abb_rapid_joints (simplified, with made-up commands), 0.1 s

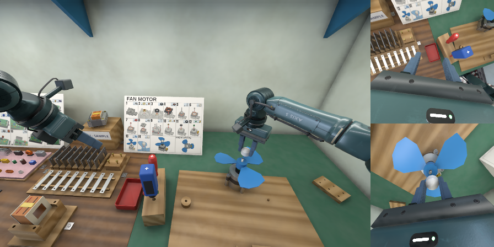R joints 83 31 -82 70 -97 93 -102, 569 -203 184, -1 0 -100, 63 77 -1, 31. L joints 127 78 -115 121 95 -66 13, 446 288 312, 44 -25 -86, -50 -86 0, 56. Torso joints 437. Base. Camera 118 4 586, 84 4 -54, 5 -100 0
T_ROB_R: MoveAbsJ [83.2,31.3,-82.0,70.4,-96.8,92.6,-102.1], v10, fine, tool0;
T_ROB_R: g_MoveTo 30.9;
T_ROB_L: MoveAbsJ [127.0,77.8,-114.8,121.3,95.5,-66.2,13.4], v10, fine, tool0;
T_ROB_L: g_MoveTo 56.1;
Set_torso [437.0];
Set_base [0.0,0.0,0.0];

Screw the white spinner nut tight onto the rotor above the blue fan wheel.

T_ROB_R: MoveAbsJ [82.8,31.7,-82.1,71.8,-96.9,92.4,-101.1], v60, fine, tool0;
T_ROB_R: g_MoveTo 22.4;
Set_base [0.0,0.1,0.0];
